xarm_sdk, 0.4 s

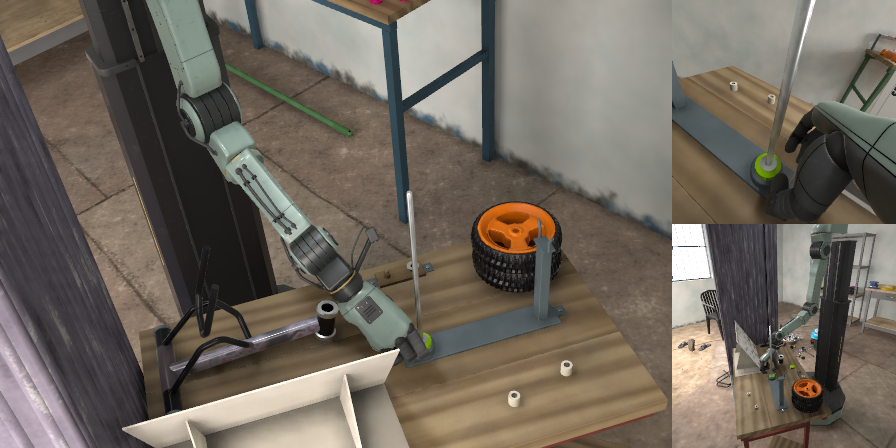R 572 150 739, 0 39 -92, 100 0 0, 21, tips 22 28 129, 23 84 131, 8 53 89, -14 48 80. Base. Camera 1481 -362 1959, -69 30 -66, 49 86 -12
arm.set_servo_cartesian([572.3, 150.2, 739.3, 179.9, -22.9, 90.2])
arm.set_gripper_position(153)
arm.move_thumb(22.1, 28.3, 128.9)
arm.move_index(22.9, 83.7, 130.7)
arm.move_middle(8.0, 52.5, 89.2)
arm.move_ring(-13.6, 48.4, 79.8)
base.move(0.0, 0.0, 0.0)

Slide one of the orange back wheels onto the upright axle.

arm.set_servo_cartesian([572.3, 109.5, 770.4, 180.1, -22.7, 90.1])
arm.set_gripper_position(157)
arm.move_thumb(22.2, 28.3, 129.0)
arm.move_index(23.0, 83.4, 130.6)
arm.move_middle(8.0, 52.5, 89.4)
arm.move_ring(-13.6, 48.6, 79.3)
